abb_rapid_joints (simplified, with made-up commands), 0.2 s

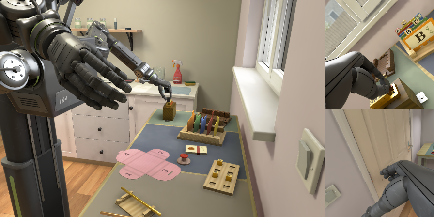R joints 16 106 6 134 60 -65 136, 481 -340 425, 73 37 -57, 47 -88 2, 81, tips 13 -10 103, 18 89 104, 3 90 105, -11 90 102, -24 88 86. L joints 63 128 -105 118 50 5 36, 279 547 123, 30 4 -95, -95 -12 -30, 6, tips 13 -26 105, 13 -51 106, 6 -38 54, -8 -34 49, -18 -34 45. Torso joints 782. Base. Camera 653 -664 513, -30 89 -34, 95 32 1
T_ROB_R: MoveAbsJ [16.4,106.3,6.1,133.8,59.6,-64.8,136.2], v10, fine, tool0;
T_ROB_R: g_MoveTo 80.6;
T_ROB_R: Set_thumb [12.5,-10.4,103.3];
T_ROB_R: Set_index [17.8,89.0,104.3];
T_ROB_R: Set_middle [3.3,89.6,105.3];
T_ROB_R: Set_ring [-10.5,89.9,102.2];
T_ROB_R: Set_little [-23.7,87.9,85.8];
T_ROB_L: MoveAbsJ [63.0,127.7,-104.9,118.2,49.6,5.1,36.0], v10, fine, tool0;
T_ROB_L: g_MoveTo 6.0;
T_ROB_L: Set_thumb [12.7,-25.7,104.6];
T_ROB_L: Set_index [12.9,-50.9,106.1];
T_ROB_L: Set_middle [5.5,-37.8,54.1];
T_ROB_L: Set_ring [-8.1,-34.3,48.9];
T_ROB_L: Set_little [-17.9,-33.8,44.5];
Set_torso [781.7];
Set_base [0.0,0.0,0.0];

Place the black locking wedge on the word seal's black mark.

T_ROB_R: MoveAbsJ [16.3,106.3,6.2,133.8,59.6,-64.7,136.2], v10, fine, tool0;
T_ROB_L: MoveAbsJ [60.2,126.6,-102.4,118.3,50.2,2.8,37.3], v60, fine, tool0;
T_ROB_L: g_MoveTo 0.0;
T_ROB_L: Set_thumb [13.7,-34.5,101.8];
T_ROB_L: Set_index [13.9,-42.2,103.6];
T_ROB_L: Set_middle [5.5,-37.8,54.0];
T_ROB_L: Set_ring [-8.2,-34.0,49.4];
T_ROB_L: Set_little [-17.6,-33.8,44.6];
Set_base [0.1,0.1,0.0];
